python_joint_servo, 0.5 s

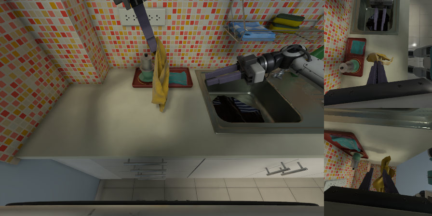R joints 69 54 -65 71 -40 74 -80, 554 -199 170, 9 91 -41, -100 9 0, 34. L joints 125 20 -101 73 -55 82 -24, 522 27 316, 14 -30 -95, -97 -22 -7, 2. Torso joints 406. Base. Head 0 50. Camera 147 0 470, 64 0 -77, 0 -100 0
right.servo_j([1.200, 0.947, -1.134, 1.232, -0.705, 1.298, -1.388])
right.gripper.move(0.034)
left.servo_j([2.173, 0.347, -1.763, 1.282, -0.966, 1.430, -0.425])
left.gripper.move(0.002)
torso.move(0.406)
base.move(0.000, 0.000, 0.000)
head.move(0.001, 0.879)

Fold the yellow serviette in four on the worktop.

right.servo_j([1.047, 0.932, -1.054, 1.172, -0.542, 1.284, -1.551])
left.servo_j([2.293, 0.146, -1.783, 1.050, -0.984, 1.700, -0.456])
